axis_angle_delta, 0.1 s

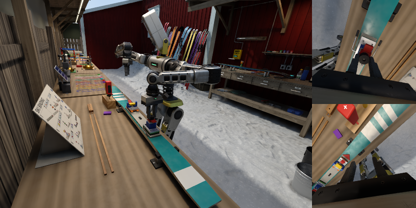R 284 -138 293, 0 0 -100, -52 -86 0, 49. L 314 391 160, 0 0 -100, 98 17 0, 28. Base. Camera 653 1053 515, -45 -82 -36, -89 46 6

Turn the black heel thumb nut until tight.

right position: 0.0 0.0 0.0
left position: 0.1 0.1 0.0; rotation: 0.00 0.00 -1.00 30.5; gripper: 0.0
base: 0.0 0.0 0.0
